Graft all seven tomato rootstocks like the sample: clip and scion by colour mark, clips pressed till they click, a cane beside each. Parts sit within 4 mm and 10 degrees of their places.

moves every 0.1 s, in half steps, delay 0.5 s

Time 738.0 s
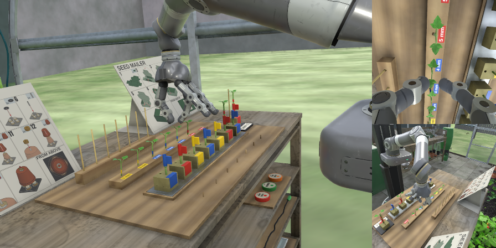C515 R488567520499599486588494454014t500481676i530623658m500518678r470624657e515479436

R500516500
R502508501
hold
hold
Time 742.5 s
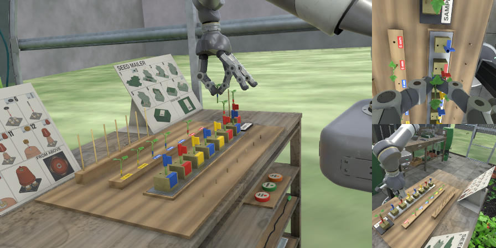C515 R530552533503599487588491453000t500488676i530614666m500511678r470606670e529466445

R500498500
hold
hold
R498502499501498498500
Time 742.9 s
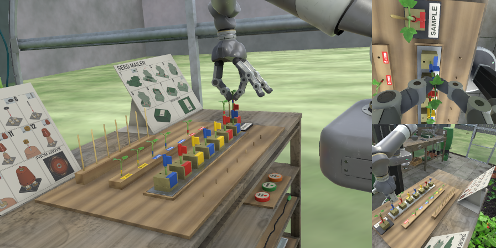C515 R535556535503599488588492453000t500488676i530614666m500511678r470606670e529467446

R496502499501498496500
R497504501501498496500
R500506500
R500508500
R500508500
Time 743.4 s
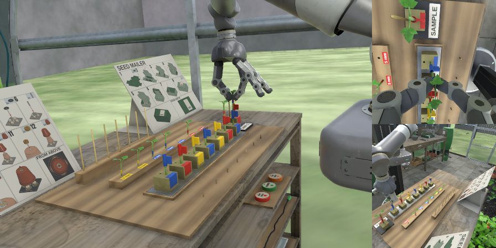C515 R535556535504599488588491454000t500488676i530614666m500511678r470606670e529467446

hold
hold
hold
R500506500
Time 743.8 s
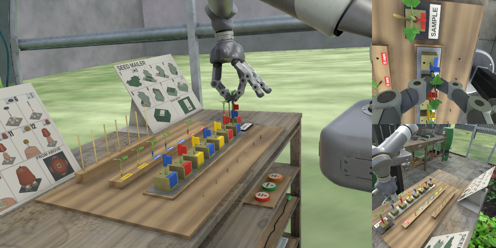C515 R535557535506599489588490454000t500488676i530614666m500511678r470606670e528468446

R500512500
R500514500
R500510500
R500506500
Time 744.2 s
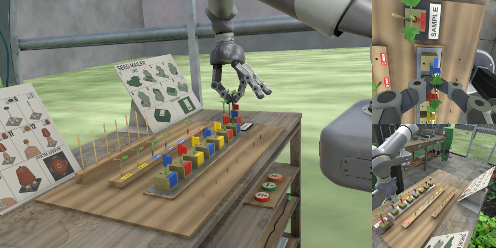C515 R535558535506599489588490454000t500488676i530614666m500511678r470606670e528468446

hold
hold
Rt500503499m500495498
Rt500501500m500498500
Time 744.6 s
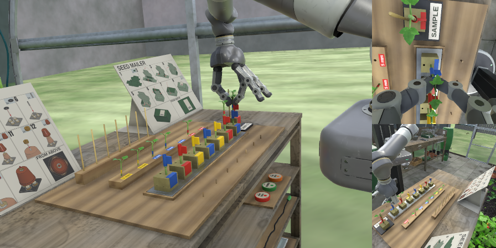C515 R535560535506599489588490454000t500488676i530614666m500511678r470606670e527469446

Rt500499500m500501500
Rt500498500m500502500
Rt500496500m500503500
Rt500495500m500504500
Rt500494500i500505496m500504500r500509494
Ri500507495r500513491
Rr500513491
